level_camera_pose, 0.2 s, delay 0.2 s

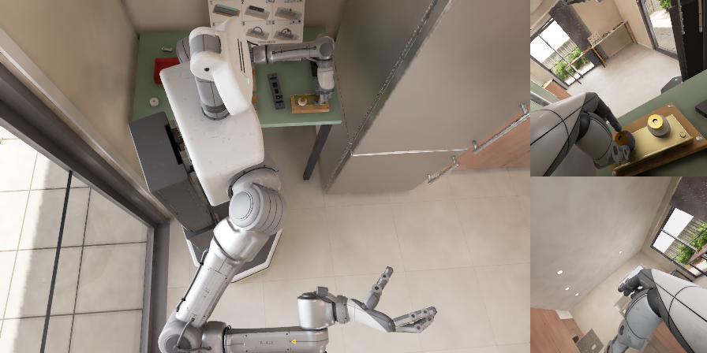R 354 794 24, 79 -13 60, 52 -37 -77, 104, tips 9 -10 133, 25 112 135, 7 113 135, -11 113 131. L 268 1205 847, 0 100 0, -22 0 98, 15, tips 15 -29 134, 16 -73 135, 6 -47 80, -11 -44 71. Base. Camera 1263, 2 93 36, 100 -2 0
R588698256579487560552463423104t500500500i500500500m500500500r500500500 L567801462500600500478500598015t500500500i500500500m500500500r500500500 B500500500

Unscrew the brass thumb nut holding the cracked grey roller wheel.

R588698256579486560552463423104 L567802462500600500477500597008t500494499i501509499m500499500
